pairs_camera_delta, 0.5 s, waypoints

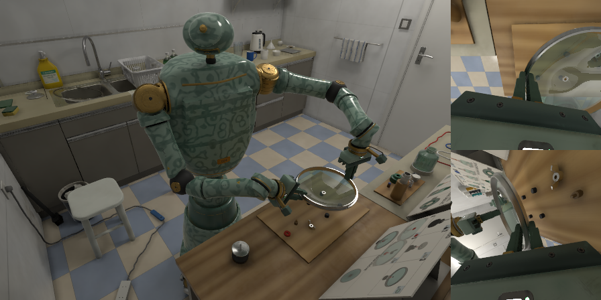R 278 164 931, 81 22 54, -45 82 34, 15. L 478 102 985, 3 82 57, -92 24 -30, 5. Base. Camera 771, -1 -83 -56

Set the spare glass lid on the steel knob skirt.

R: position x=-159 y=+46 z=-94 rotation rx=+0.3 ry=+0.2 rz=-0.5 grip=-14 | L: position x=-160 y=+48 z=-94 rotation rx=+0.0 ry=+0.7 rz=+0.9 grip=-5 | base forward=+0 left=+0 turn_left=+0.0
